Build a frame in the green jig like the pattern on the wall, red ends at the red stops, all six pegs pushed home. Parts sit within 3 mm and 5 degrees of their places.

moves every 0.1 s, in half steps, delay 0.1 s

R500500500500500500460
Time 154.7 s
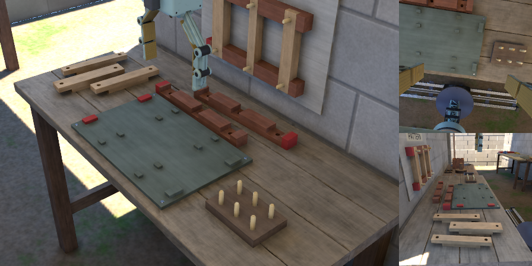C536 R490652518500600500562500422176e416491466

R502506507500496500460
R504514517500488500460
R512530536500476500460
R518546554500464500460
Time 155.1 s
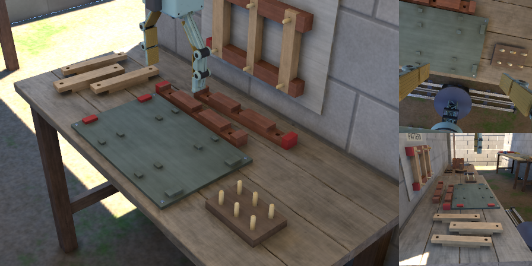C536 R490654520500600500567500426151e417492468

R524560570500454500460
R523566580500448500460
R524568584502446499460
R526570585502446499463
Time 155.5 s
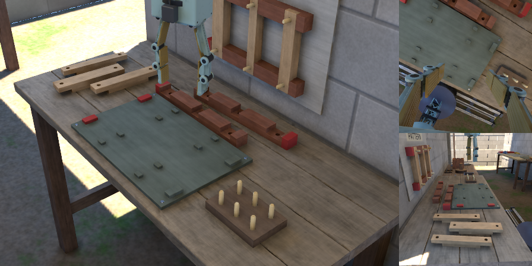C536 R495666535499600499588500452093e426501480

R527570583505444497500
R526572585505444497500
R525570582505444497500
R526570585502444499500
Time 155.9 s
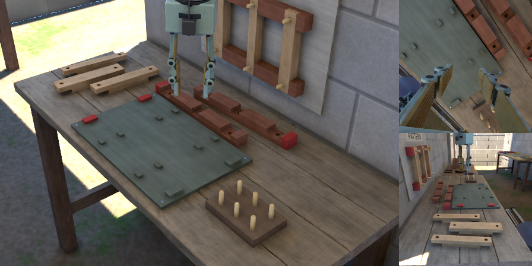C536 R501683555499600499600501496063e437518498

R526570585504444499500
R526570585505446497500
R525570580505446497500
R524568578505448497500
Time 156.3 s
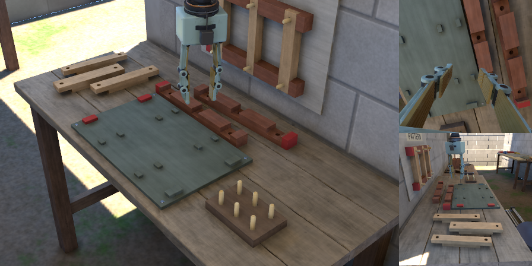C536 R507697572498600498593502536063e444535512

R522564569505454497500
R519556556505464497500
R513544538505476497500
R507530522505486497500
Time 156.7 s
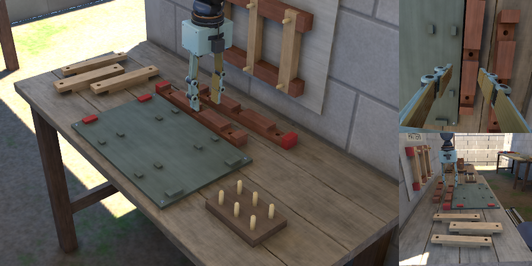C536 R510708583498600498581502559063e447547519

R504516509
R501506504
R500500500502500499500
hold
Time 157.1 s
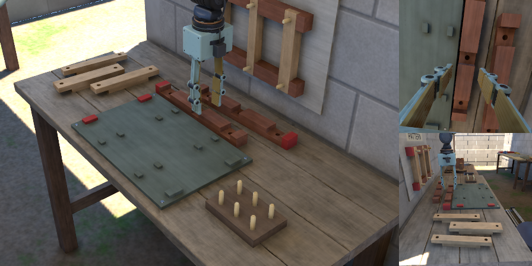C536 R511712585500600499579501562063e449551521

hold
hold
R500510500
R500520500
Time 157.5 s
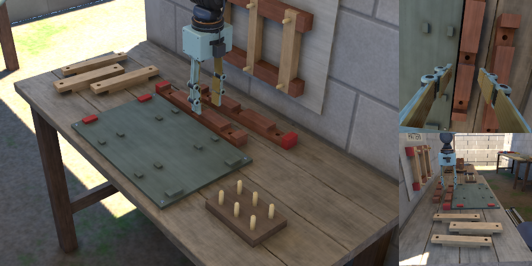C536 R511712585500600500579500562063e448550521

R500532502
R500536502
R500532502
R500522500
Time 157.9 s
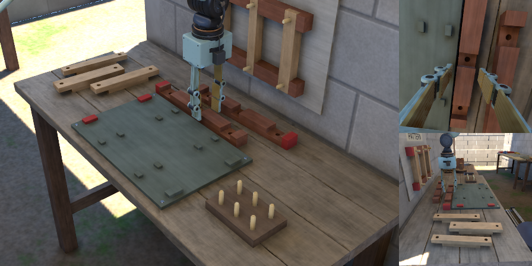C536 R511718585500600500579500562063e450554523

R500508500
hold
hold
hold
R500500500500500500460
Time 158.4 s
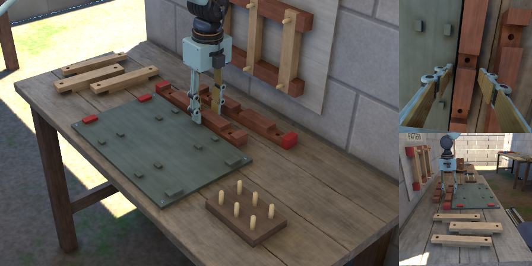C536 R511720585500600500579500562063e450555523

R500500500500500500460
R500500500500500500460
R500500500500500500460
R500500500500500500460
R500500500500500500490
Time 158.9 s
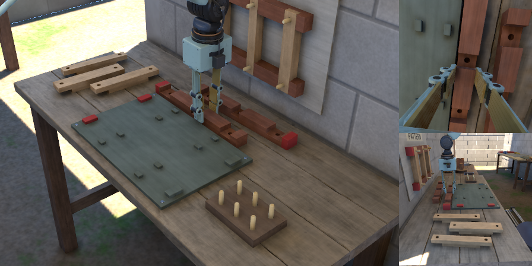C536 R511720585500600500579500562043e450555523

R500498500500500500490
R500490500500500500490
R500478500
R499464498
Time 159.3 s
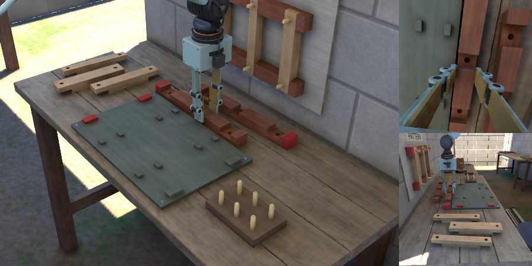C536 R511719585500600500579500562043e450555523

R496454491
R485450468
R473454444
R466470430
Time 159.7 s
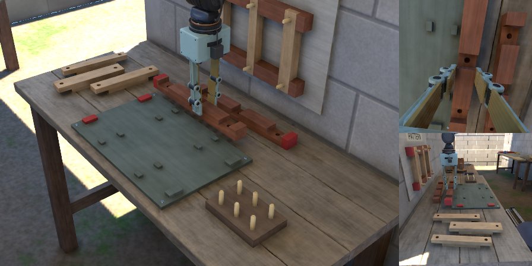C536 R509710581501600500579499562043e448548520

R464490427
R470508437
R479514453
R488516474
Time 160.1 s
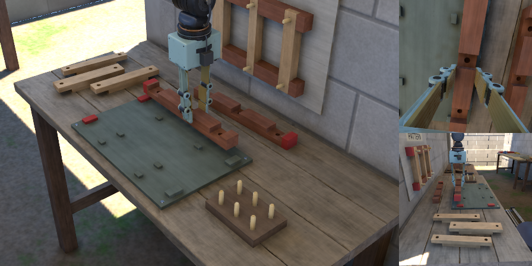C536 R502709567501600501579498562043e445537512

R495516488
R499508498
hold
R500496500
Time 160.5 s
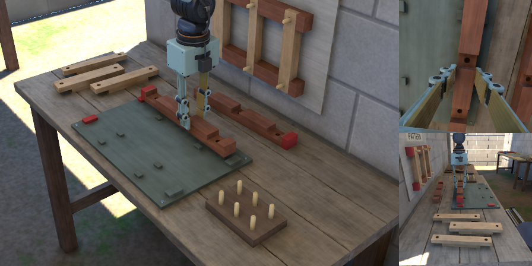C536 R501712565500600499579501562043e446537512

hold
hold
R500502500
R500506500
R500512500502498500500
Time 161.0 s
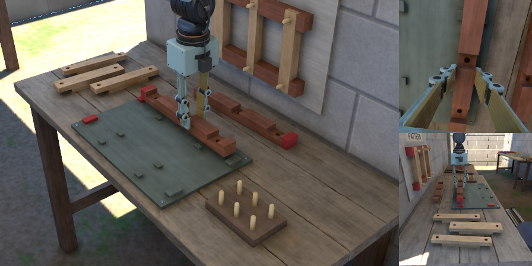C536 R501712565500600500579500562043e446538512

R500512500
R500514500502500500500
R500514500
R500512500
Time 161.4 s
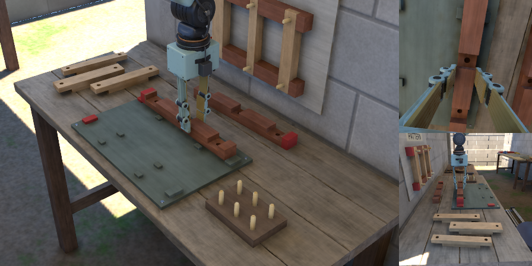C536 R501715565500600500578500562043e447539513

R500510500
hold
hold
R498502500500500500520
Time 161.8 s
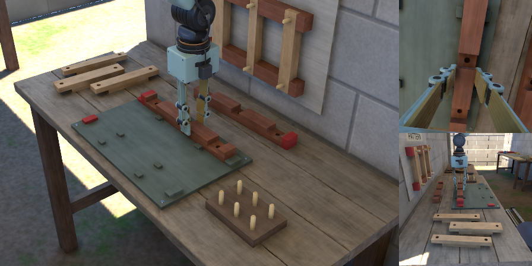C536 R501717565500600500578500562043e448541513

hold
R500500500
R500494500
R500484500
